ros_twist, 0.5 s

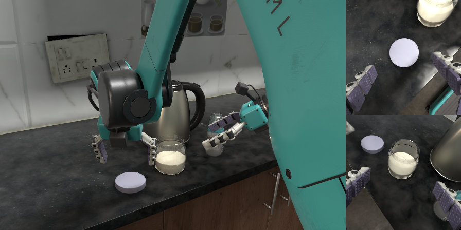R 647 -218 112, 60 55 -58, 67 -74 -1, 110. L 668 13 97, 40 -29 -87, -58 -81 1, 100. Camera 68 304 460, 77 -53 -35, -56 -83 4

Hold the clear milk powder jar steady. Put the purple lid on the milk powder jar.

right_twist: {linear: {x: 0.005, y: 0.004, z: -0.004}, angular: {x: 0.00, y: -0.01, z: 0.01}}
right_gripper: {position: 0.110}
left_twist: {linear: {x: 0.000, y: -0.001, z: -0.005}, angular: {x: 0.02, y: 0.01, z: 0.00}}
left_gripper: {position: 0.100}
